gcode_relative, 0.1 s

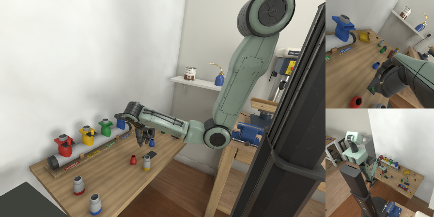R 466 -25 111, 1 0 -100, -4 -100 0, 16, tips 20 39 148, 31 74 150, 8 74 150, -14 48 80. Base. Camera 120 588 610, 35 -85 -38, -90 -41 10

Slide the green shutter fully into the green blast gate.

G91 G1 X-5.4 Y-2.2 Z-8.6 A0.0 B-0.2 C-0.8 S15.8
